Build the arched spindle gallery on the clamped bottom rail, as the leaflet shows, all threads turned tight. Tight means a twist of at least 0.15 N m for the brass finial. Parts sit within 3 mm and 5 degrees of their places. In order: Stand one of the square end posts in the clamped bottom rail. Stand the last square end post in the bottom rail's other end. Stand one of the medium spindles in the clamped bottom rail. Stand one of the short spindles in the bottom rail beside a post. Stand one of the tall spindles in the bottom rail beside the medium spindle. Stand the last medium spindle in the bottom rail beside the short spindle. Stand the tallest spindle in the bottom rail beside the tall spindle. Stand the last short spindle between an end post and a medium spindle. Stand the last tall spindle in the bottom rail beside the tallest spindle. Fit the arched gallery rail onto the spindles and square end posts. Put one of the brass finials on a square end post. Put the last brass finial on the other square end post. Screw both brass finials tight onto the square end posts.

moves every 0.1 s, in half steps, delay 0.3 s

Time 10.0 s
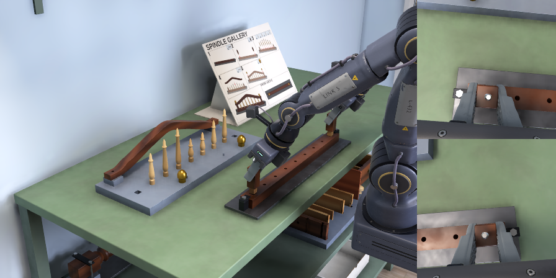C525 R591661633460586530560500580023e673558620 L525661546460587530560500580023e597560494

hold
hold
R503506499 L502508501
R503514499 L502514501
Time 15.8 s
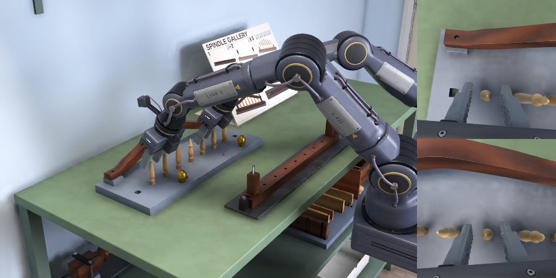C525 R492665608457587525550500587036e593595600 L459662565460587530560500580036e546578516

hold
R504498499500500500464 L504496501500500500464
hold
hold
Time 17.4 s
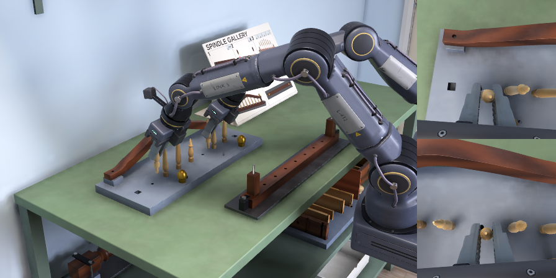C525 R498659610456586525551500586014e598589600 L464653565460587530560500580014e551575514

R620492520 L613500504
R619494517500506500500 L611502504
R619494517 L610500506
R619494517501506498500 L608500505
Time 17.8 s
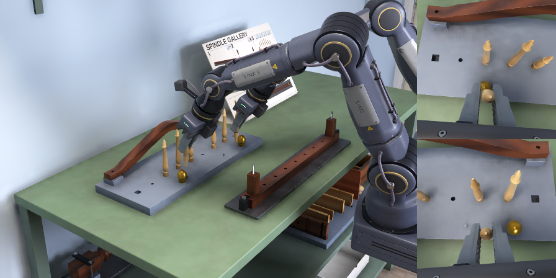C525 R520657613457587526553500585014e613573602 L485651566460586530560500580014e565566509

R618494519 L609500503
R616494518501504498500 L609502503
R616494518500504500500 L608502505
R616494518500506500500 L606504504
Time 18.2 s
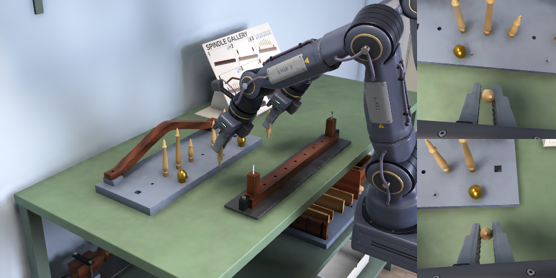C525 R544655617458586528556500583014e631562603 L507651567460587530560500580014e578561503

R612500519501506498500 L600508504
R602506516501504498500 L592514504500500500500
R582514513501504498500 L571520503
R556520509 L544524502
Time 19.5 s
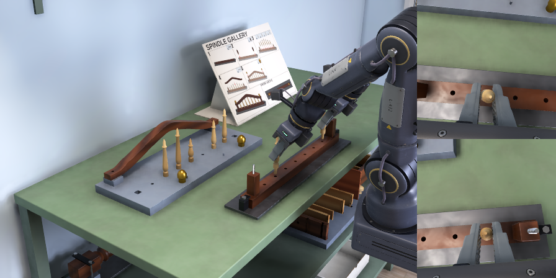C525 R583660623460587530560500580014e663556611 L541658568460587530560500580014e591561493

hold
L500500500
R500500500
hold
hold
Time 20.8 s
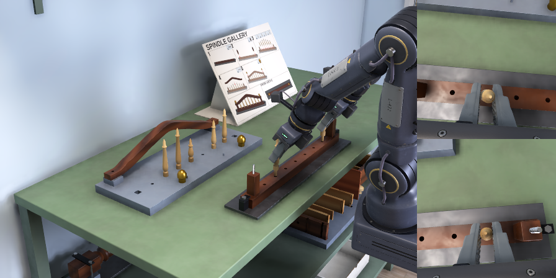C525 R583662623460587530560500580014e662556610 L541660568460587530560500580014e591560494

hold
hold
R503498499
L502500501
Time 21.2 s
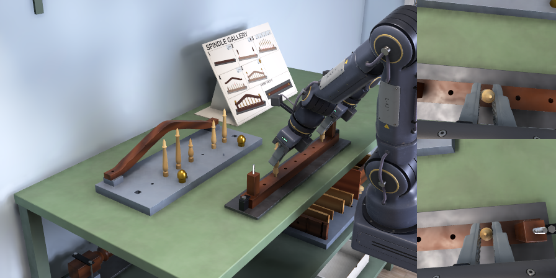C525 R583664623460587530560500580014e659556608 L541662568460587530560500580014e589560496

R503506499 L500508500
R502514501 L500514500
R502516501 L501516498
R503512499500500500519 L503512499500500500519
R503506499 L503506499
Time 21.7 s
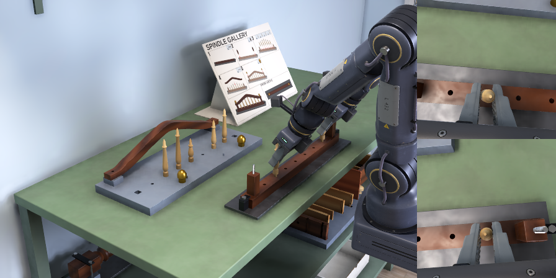C525 R583665623460587530560500580014e659556608 L541663568460587530560500580014e588560496

hold
hold
hold
hold
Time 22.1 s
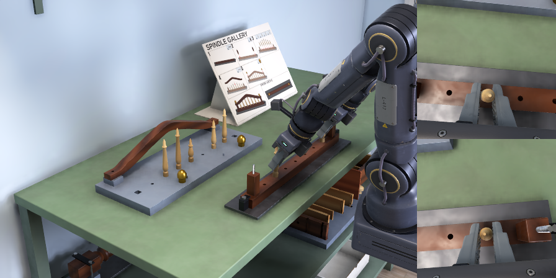C525 R583667622460587530560500580023e656556606 L541665568460586530560500580020e587560498

R500494500 L502494501
R500468500 L500470500
R498440499500500500503 L498442499
R484420499 L489422502
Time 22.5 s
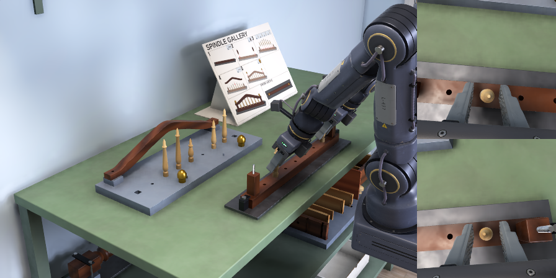C525 R583667622460587530560500580033e656556606 L541665568460587530560500580033e586560498

R461422497 L471422505500500500503
R427440496 L441438507
R406468498 L417460508
R389488498 L400480508
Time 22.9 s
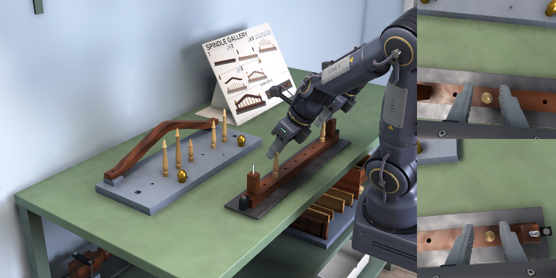C525 R580655622460587530560500580033e664556612 L539653568460586530560500580033e593561492

R387496496 L396490509
R384500494499500502500 L392494512
R386500495 L394496513
R387500498 L395496511
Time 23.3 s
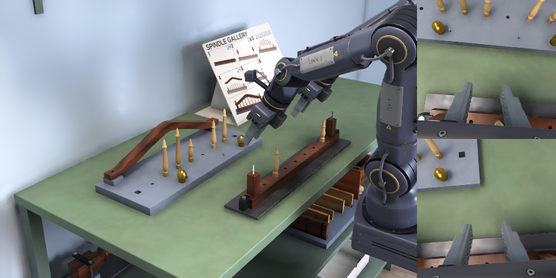C525 R560649622461587530560499580036e653556608 L522646570460587530560500580036e589560495

R387498496 L397494511
R387498496 L395494511
R387500496 L397496511
R389500496 L399496512
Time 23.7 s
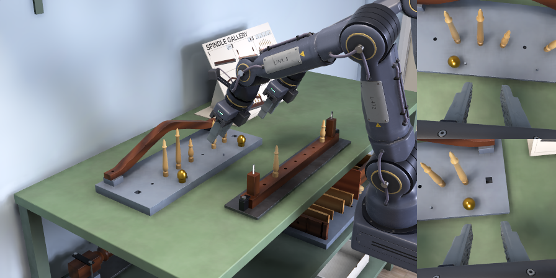C525 R537649621461587530560500580036e632562604 L500645572460587530560500580036e577561505

R393498498 L406494510
R414498498 L425496508
R439498498 L449496506
R463496498 L471496505
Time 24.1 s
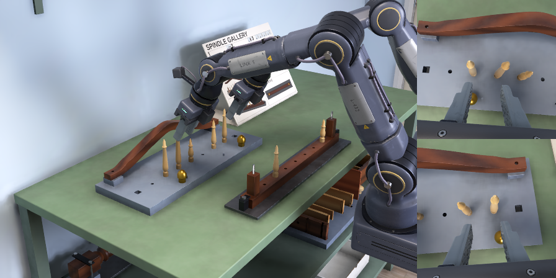C525 R513649620461587530560500580036e613573603 L478645575461587530560500580036e563566513

R479496499 L484494503
R491496501
L500498500
hold
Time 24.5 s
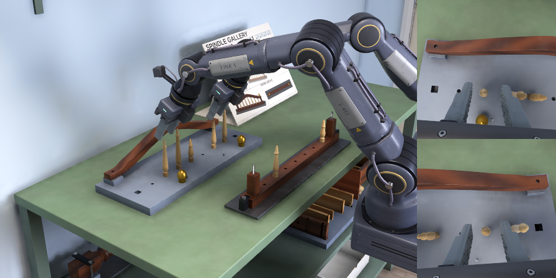C525 R501650620461587530560500580036e602583602 L468645576460587530560500580036e555571517

hold
hold
hold
R504496501 L504496501
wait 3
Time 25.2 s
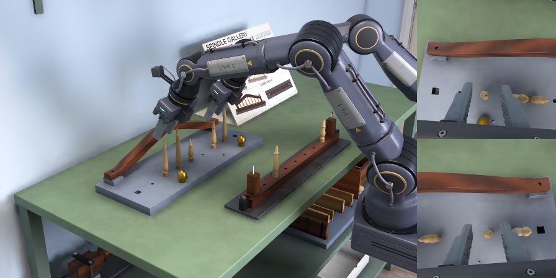C525 R500649620460587530560500580036e601585602 L467645576460587530560500580036e554572518

R503526499 L504528499
R503554499 L504560499
R502576501 L503584499
R502572501 L502580501
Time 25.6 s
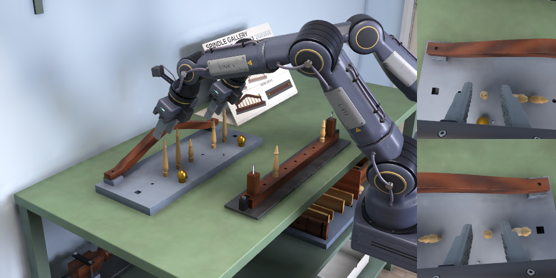C525 R500649620460587530560500580036e601585602 L467645576460587530560500580036e554571518

R504560501 L504566501
R504540499 L502544501
R504518499 L502520501
hold
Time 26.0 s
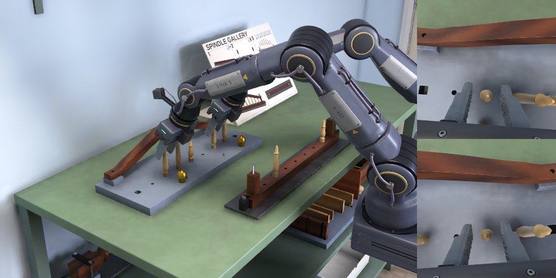C525 R500664620460587530560500580036e599588601 L467661576460587530560500580036e550575520

R502498501
R502498501500500500464 L504498501500502500464
hold
hold
hold
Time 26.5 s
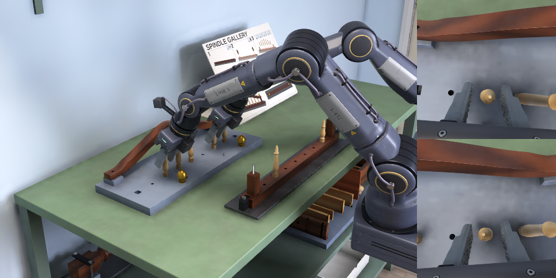C525 R500668620460587530560500580036e597589601 L467665576460587530560500580036e548576520

hold
hold
hold
hold
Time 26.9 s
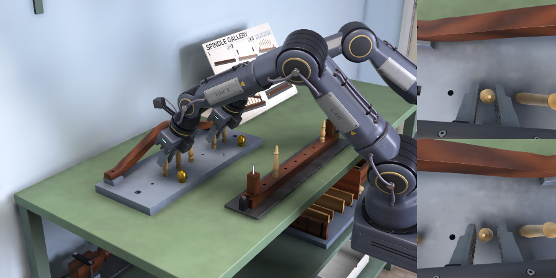C525 R500668620460587530560500580019e597589601 L467666576460587530561500580015e548577520

R504494501 L503494499
R504478501 L503474499
R506458500 L506454500
R518446498 L521444501
R533448496500498500500 L539448503
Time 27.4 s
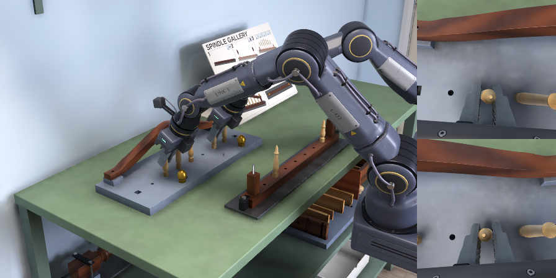C525 R500668620460587530560500580014e597589601 L467665576461587530561500580014e548577520

R554462495500496500500 L564462503
R575474492500494500500 L585476504
R590482490500492500500 L601484502
R596488490500492500500 L607490502
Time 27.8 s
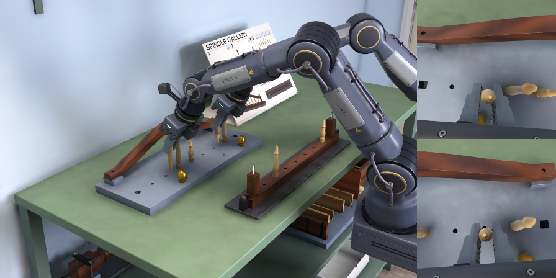C525 R504658619460587530559500580014e602584601 L472655576460587531561500580014e554572518

R601492490500492500500 L610492506
R601494490500492500500 L608494505
R603492489501492498500 L611492504
R601494488499492497500 L611492504
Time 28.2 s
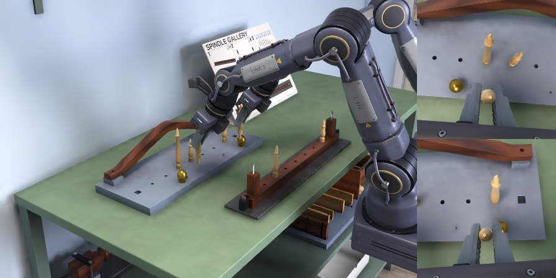C525 R522655617458586528555500584014e616571602 L492652577460586530561500580014e566565514

R603492489498492499500 L611494504
R603494490500492500500 L611494504
R601494490500494500500 L611494504
R599496489501494498500 L608494505
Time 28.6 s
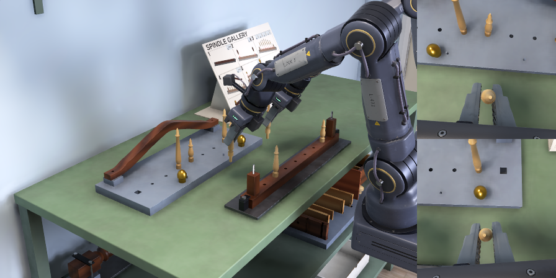C525 R543654615457587525550500587014e632562603 L514651577460586530561500580014e578560507

R594502490501494498500 L604500506
R584508490501494498500 L594508504
R561516493500494500500 L573516502
R539520496 L546520501
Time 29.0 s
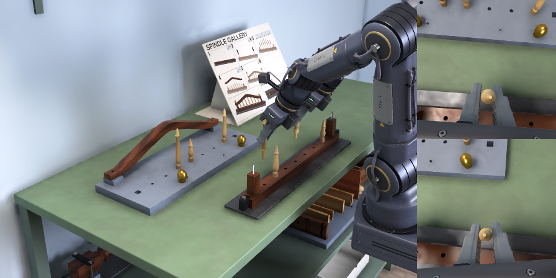C525 R563653613455586523545500589014e650557606 L536650578460586530561500579014e586560499

R518520498 L523520501
R507514498 L510518501
hold
R502502501
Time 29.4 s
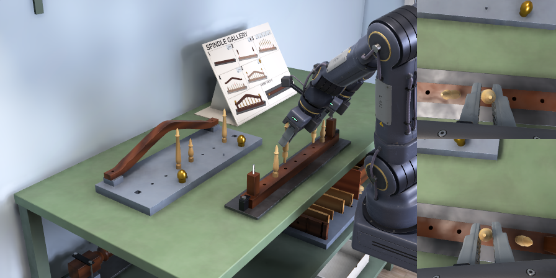C525 R574656612454586521542500591014e660556609 L549653579460587530561500580014e587560496

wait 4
R501500498 L501500498
hold
hold
hold
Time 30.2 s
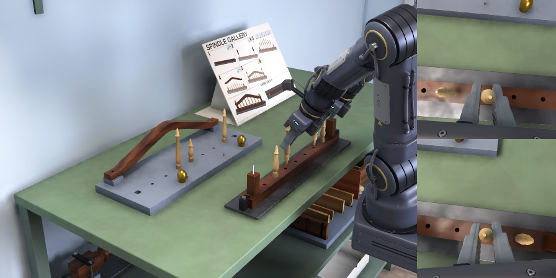C525 R574658612455587521542500591014e659556608 L550655579460587530561500580014e587560498

R503502499 L502502501
R503506499 L502506501
R502510501 L503510499
R500512500 L503512499
R502514501 L503514499
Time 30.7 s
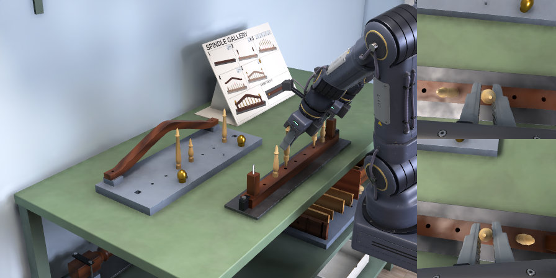C525 R574658611455587521542500591014e659556608 L549655579460587530561500579014e587560498

R503514499 L502512501
R503508499 L502508501
hold
hold
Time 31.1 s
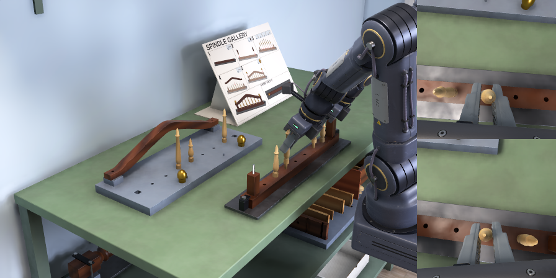C525 R574661611455587521542500591014e657556606 L550658579460587530561500580014e586560500

L503498499
R503500499 L503500499
R503508499 L503506499
R502514501 L503514499
R500516500 L502516501
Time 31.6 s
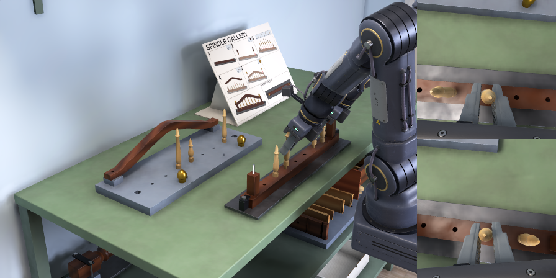C525 R574662611455587521542500591014e656556606 L550659579460587530561500580014e585560501

R502512501500500500519 L500512500500500500519
R503506499 L500506500
L503502499
hold
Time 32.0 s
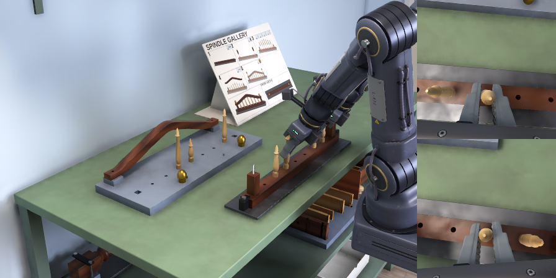C525 R574664611455587521542500591014e654556604 L550662579460587530561500579014e584560503

R502496501 L502492501
R502480501 L500468500
R502462501 L500438500
R503446499 L500416500
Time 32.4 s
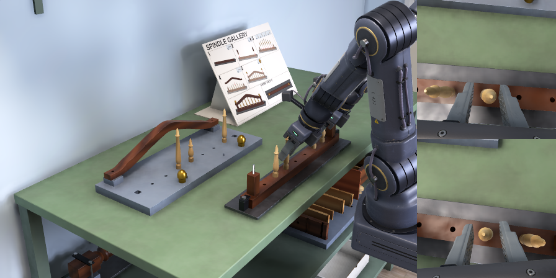C525 R574665611455587521542500591033e653556603 L550663579460587530561500579033e583559504

R503440499 L494410500500500500504
R501438503 L467420504
R499436508 L436434508
R497440520 L408462511
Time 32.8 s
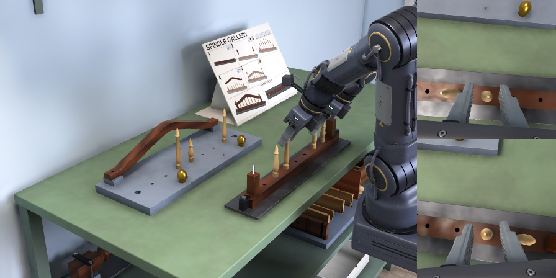C525 R574657611455587521542500591033e659556608 L549650579460587531561500580033e588560496

R494446536 L392486512
R491458552 L389500511
R490468562 L389502511
R490478568 L387504510
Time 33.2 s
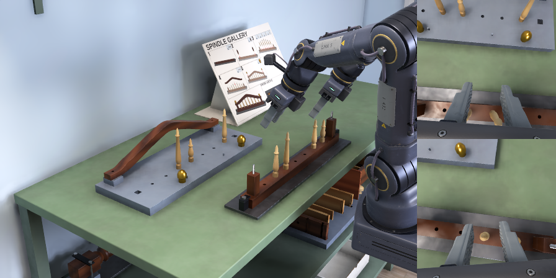C525 R574645614455587521542500591033e667556614 L535639580461587530561500580037e589561495

R490484573 L386504512
R490490573 L386504512
R490490568 L388504513
R491492556 L391504511
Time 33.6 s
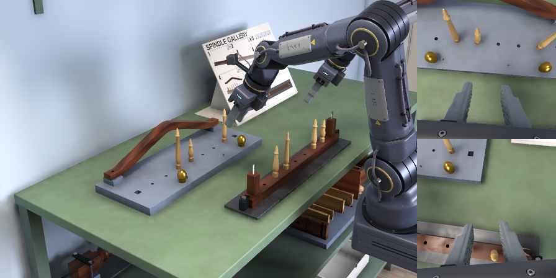C525 R571639627455587521542500591033e670557618 L511640583461587530561500580037e580560506

R493494544 L395502511
R496496530 L417502508
R499496523 L439500507
R501496515 L465498505
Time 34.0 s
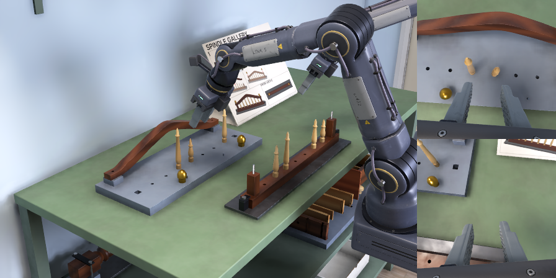C525 R569637640455587521542500591033e668557619 L488641586461587530561500580037e568563517

R501496509 L478498503
R501498504
hold
L503498499
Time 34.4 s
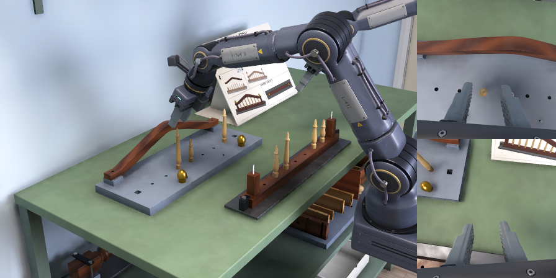C525 R568637645455587521542500591033e667557620 L476641587461587530561500580037e559568523

hold
hold
L503522499
L503548499
L501568498
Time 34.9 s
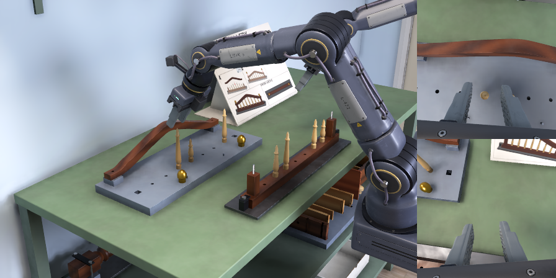C525 R568637645455587521542500591033e667557620 L475641587460587530561500580037e558569523

L502572501
L503570499
R503498499 L503562499
L503550499
